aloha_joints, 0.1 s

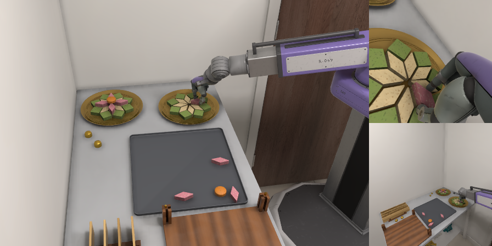R joints 38 76 82 -34 -55 64, 504 -444 861, 1 0 -100, 4 -100 0, 8, tips 15 26 122, 15 67 123, 7 32 70, -8 28 65, -17 31 56. Torso joints 696. Camera 1209 662 1753, -40 -68 -61, -87 49 2
[0.657, 1.330, 0.082, -0.590, -0.963, 1.125, 0.09, 0.015, 0.026, 0.122, 0.015, 0.067, 0.123, 0.007, 0.032, 0.070, -0.008, 0.028, 0.065, -0.017, 0.031, 0.056, 0.696]

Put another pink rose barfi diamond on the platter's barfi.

[0.644, 1.361, 0.075, -0.571, -0.978, 1.083, 0.17, 0.015, 0.022, 0.122, 0.015, 0.073, 0.123, 0.006, 0.034, 0.080, -0.008, 0.029, 0.071, -0.018, 0.031, 0.065, 0.696]
